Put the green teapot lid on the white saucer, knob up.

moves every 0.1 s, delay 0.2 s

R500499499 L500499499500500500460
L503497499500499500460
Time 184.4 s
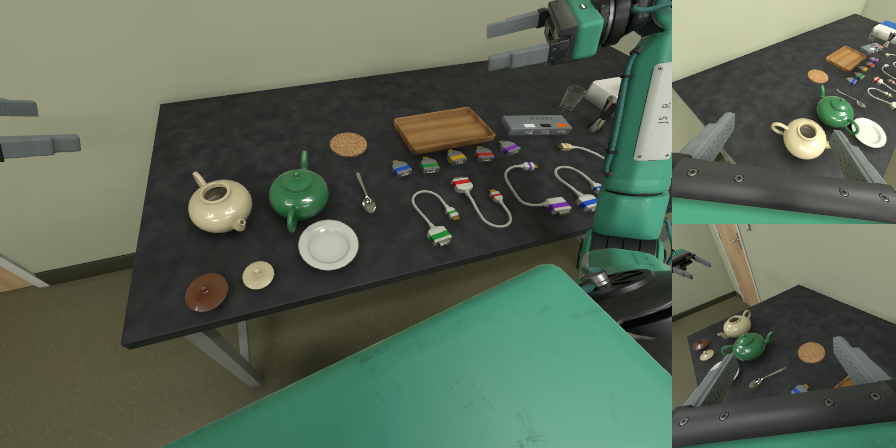C553 R562552380410535527528499596110e620610313 L404559339552546572580504440110e352596234

L508493500499498500460
L517488502498496500469
L529483504498494501500
L541483505497492501500
L547488504496490501500
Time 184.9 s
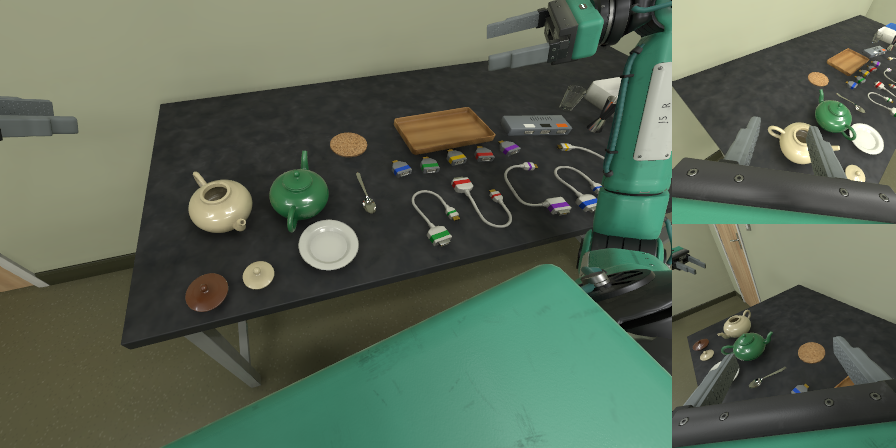C553 R562552380410535527528499596110e620610313 L412555340547549574583503445054e352592241

L551496504496489501500
L552503503496490500500
L550511503496490500500
L548517503496490501500
L546522503496490501500
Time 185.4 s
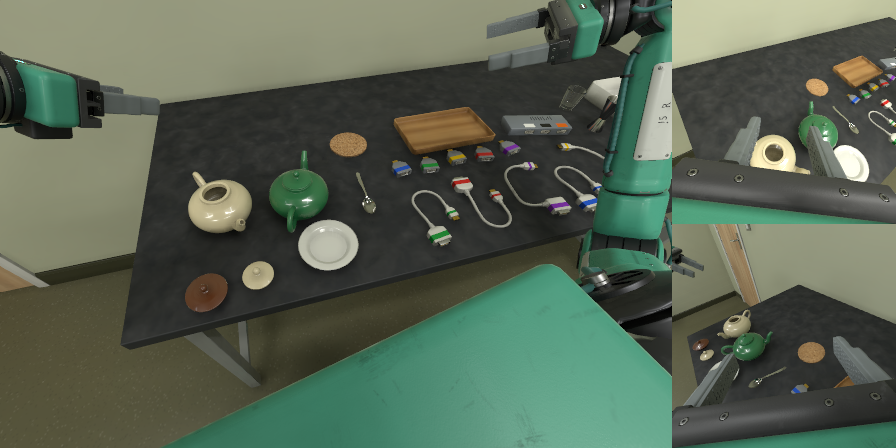C553 R562552380410535527528499596110e619610313 L439555343531555577593500462054e362586264

L545526503496490501500
L542529504496490501500
L540532505496490500500
L537535507496490500500e533505524
L535538509496489501500e529494523
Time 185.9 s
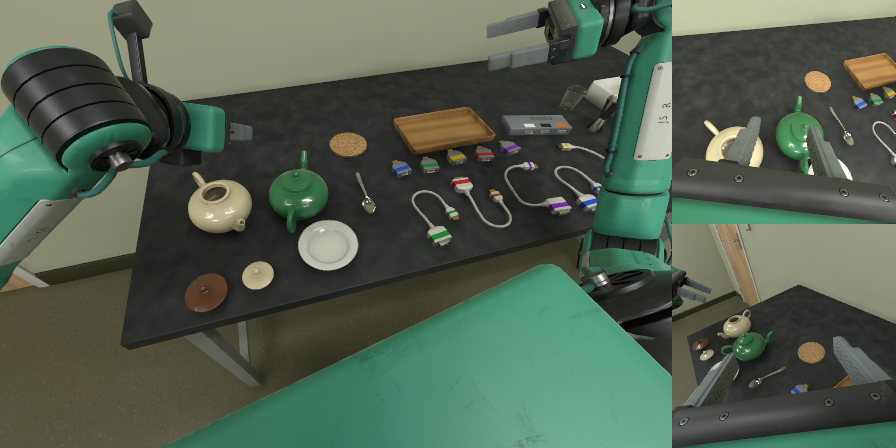C553 R562552380410535527528499596110e619610313 L464570346516562577598499481054e380588283

L530537511496490501500e522487520
L524535512496492501500e516484516
L516527510497494500500e514487512
L509517506498496500500e510496507
L504509503499498500500
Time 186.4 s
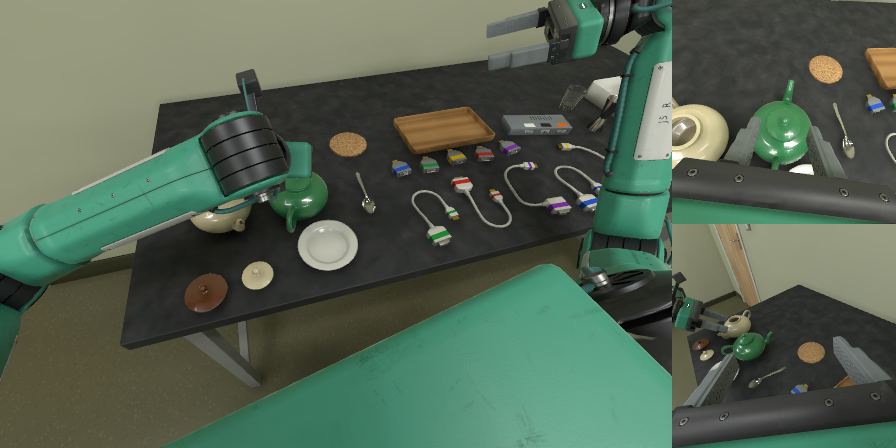C553 R562552380410535527528499596110e619610313 L479590353501567574600500499054e392582293

hold
hold
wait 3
L499499498
hold
hold
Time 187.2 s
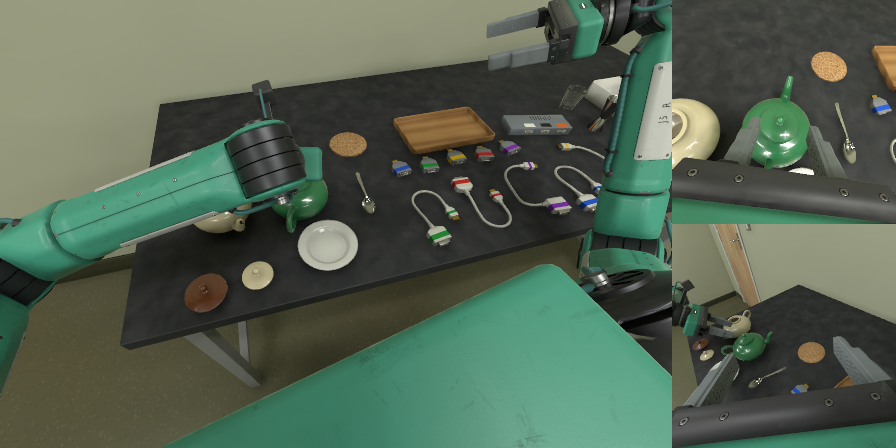C553 R562552380410535527528499596110e619610313 L480592354500568573600500500054e393582293

hold
L499502501
L499506505
L498512511
L498517516
L498517514
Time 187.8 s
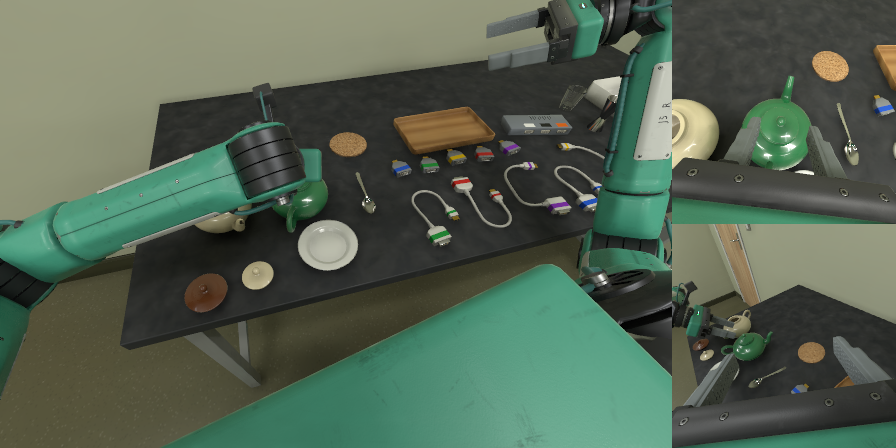C553 R562552380410535527528499596110e619610313 L480596357500568573600500500054e393584293

L499514509
L499508505
L499503502
hold
L500499499
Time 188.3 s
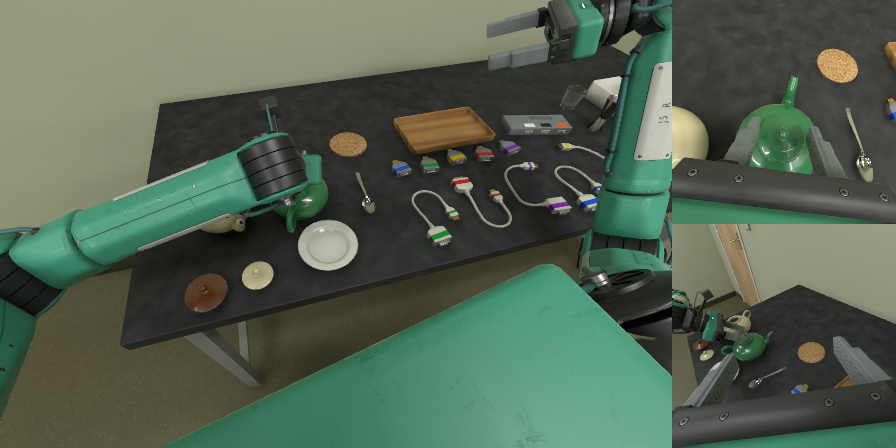C553 R562552380410535527528499596110e619610313 L479602362500568573600500500054e394587292

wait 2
L500499499500500500460
L500499499500500500460
L499499498500500500460
L499499498500500500472
hold
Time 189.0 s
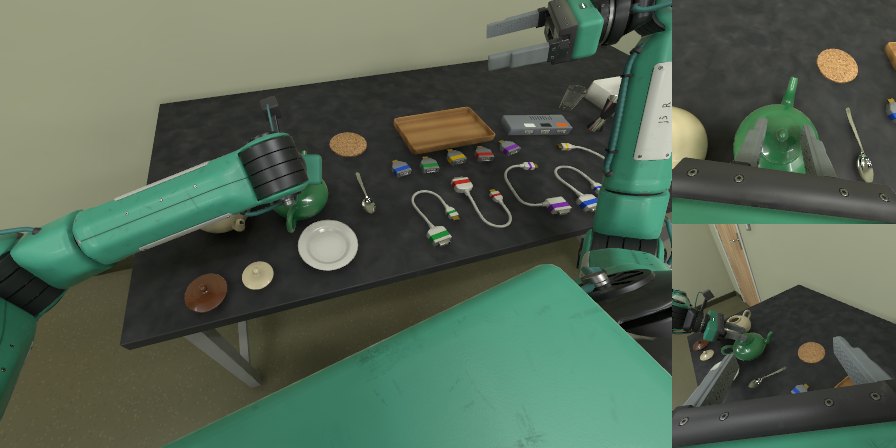C553 R562552380410535527528499596110e619610313 L479602362500568573600500500018e394587292

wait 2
L500498499
L500496499
L499492499
L500488497
L506485487500504499500
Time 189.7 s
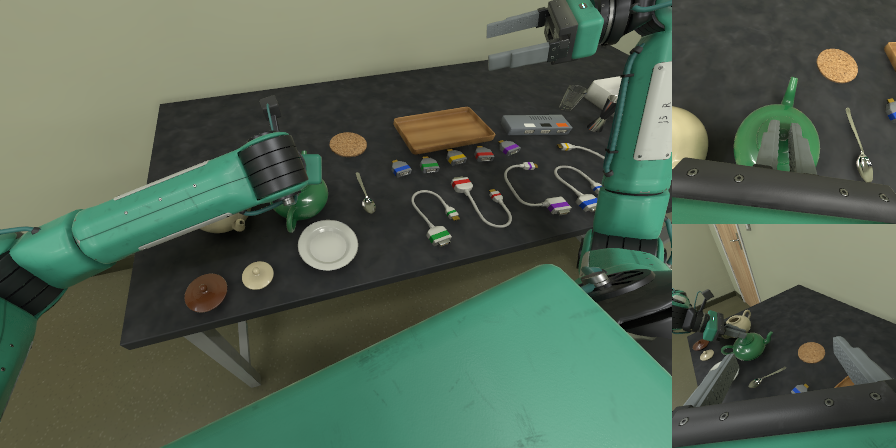C553 R562552380410535527528499596110e619610313 L479602362500568573600500500012e394586292

L513485476500509500500
L519493464500512500500
L524504455500515500500
L525516455500516500500
L522525460500515499500
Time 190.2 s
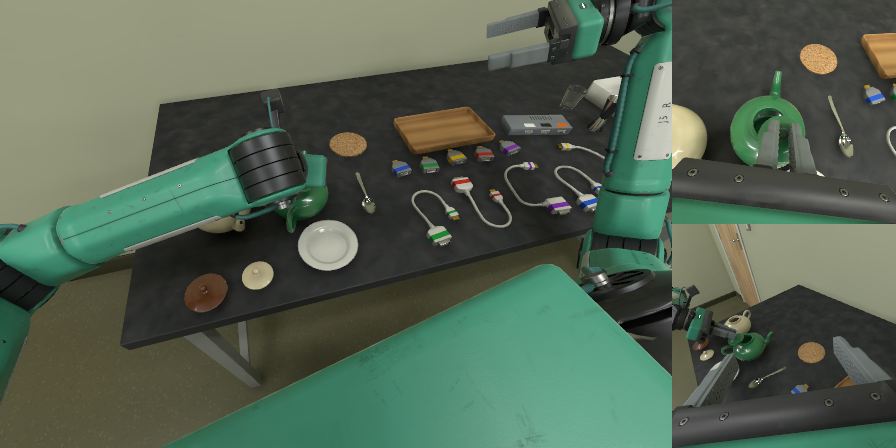C553 R562552380410535527528499596110e619610313 L486597350511568572599500486012e393586292

L516529470500513499500e491518488
L510529480500511500500e491513489
L505522489500508500500
L501513495500505500500
L500506498
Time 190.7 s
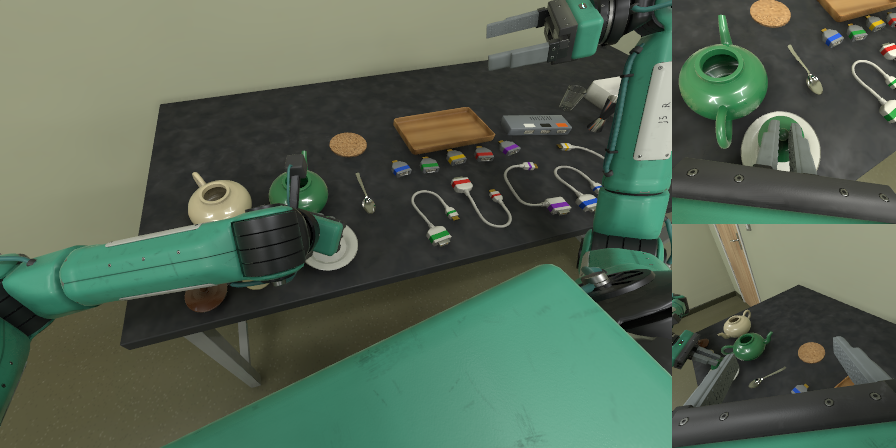C553 R562552380410535527528499596110e619610313 L495611333528568568592500462012e389594286

hold
hold
hold
L500502499
L500507499
L500509499
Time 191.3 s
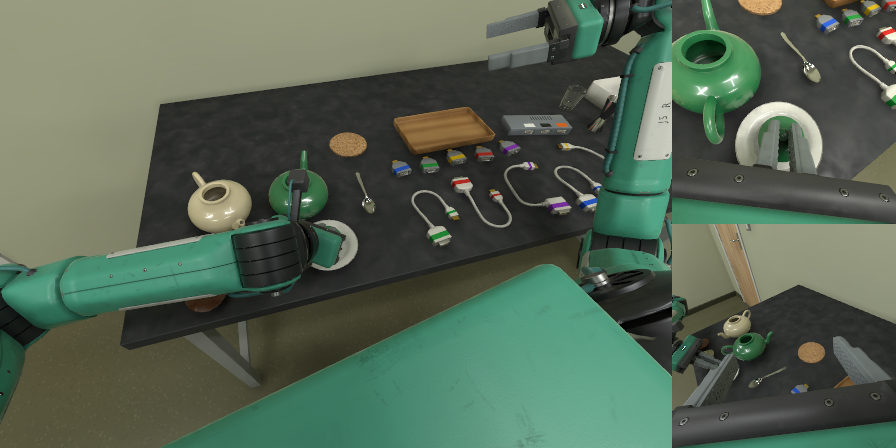C553 R562552380410535527528499596110e619610313 L495614333530568567591500459012e389595285

L500509499
L500506499
L499503499
hold
hold
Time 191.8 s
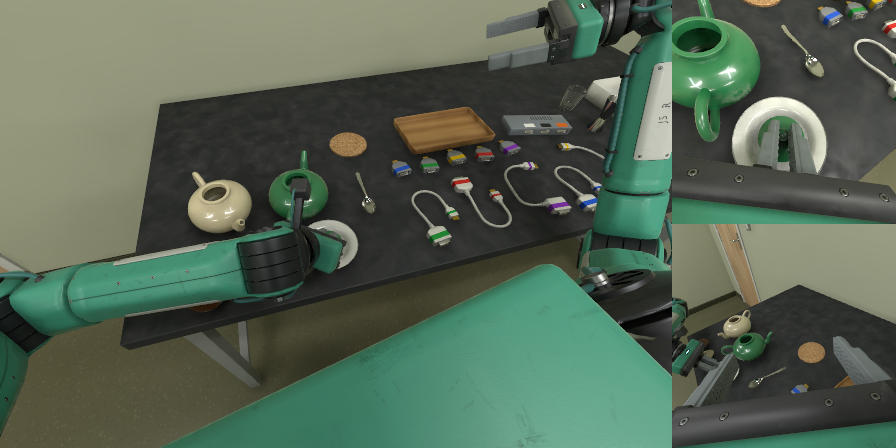C553 R562552380410535527528499596110e619610313 L496618333530568567591500459012e389598284

L500499498
hold
L500499499500500500540
L500499499500500500540
L500499499500500500534
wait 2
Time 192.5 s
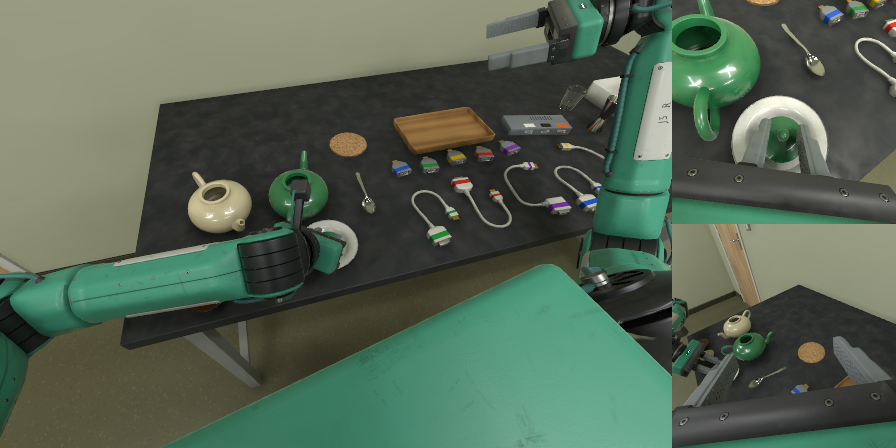C553 R562552380410535527528499596110e619610313 L496618333530568567591500459052e389598284

L499497498
L498494497
L498489495
L497482492
L493471486
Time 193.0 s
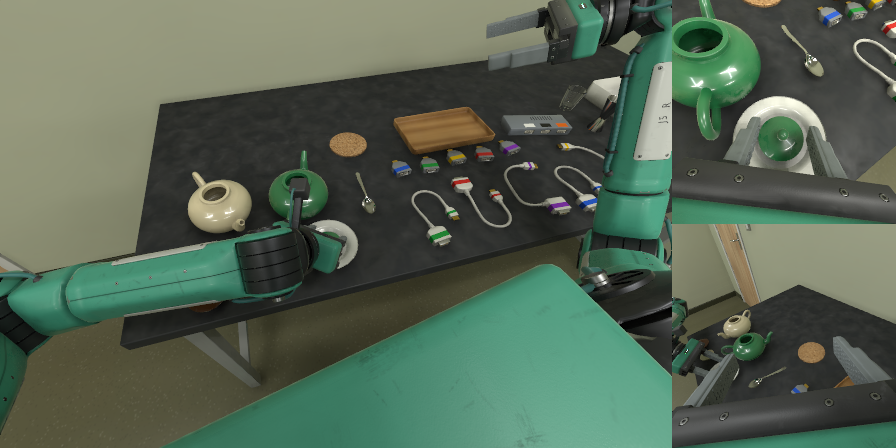C553 R562552380410535527528499596110e619610313 L495616332530568567591500459054e389597284

L491462481e492478506
L490462479
L491466480
L494476485
L496486490
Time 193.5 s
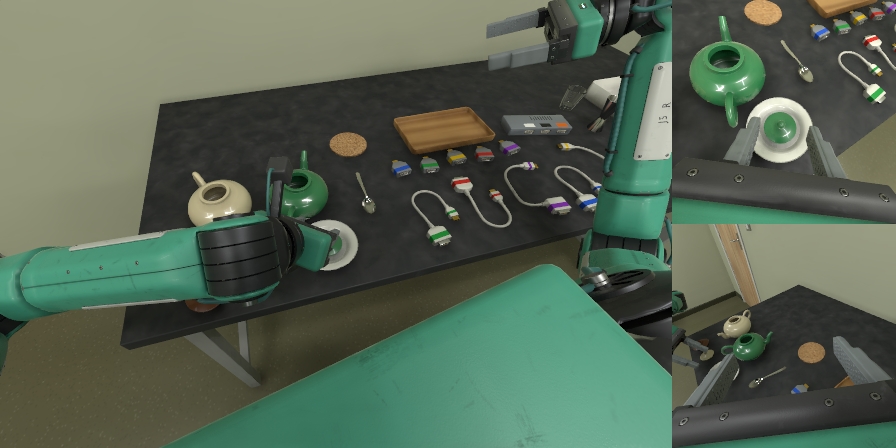C553 R562552380410535527528499596110e619610313 L491598323530568567591500459054e386587287

L498493495
hold
hold
hold
hold
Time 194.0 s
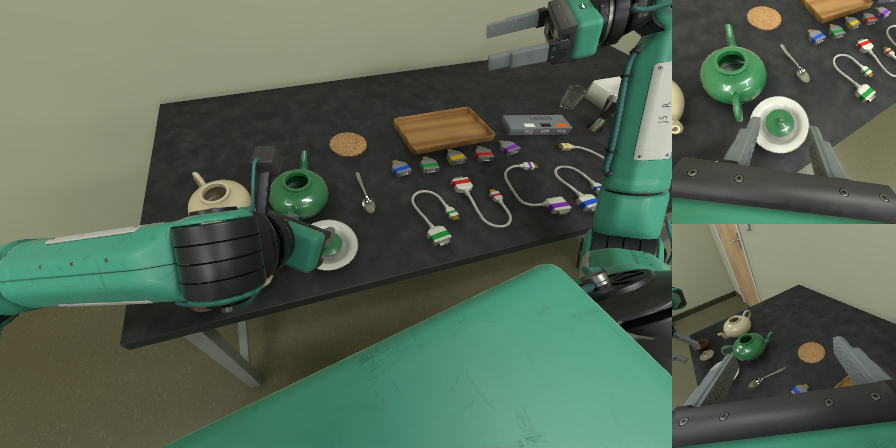C553 R562552380410535527528499596110e619610313 L490594321530568567591500459054e385585287

hold
hold
hold
hold
hold
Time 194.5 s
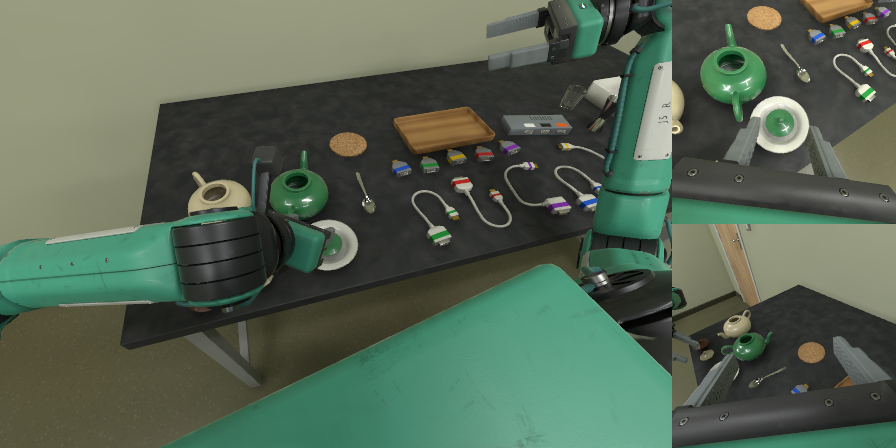C553 R562552380410535527528499596110e619610313 L490595321530568567591500459054e385585287

done
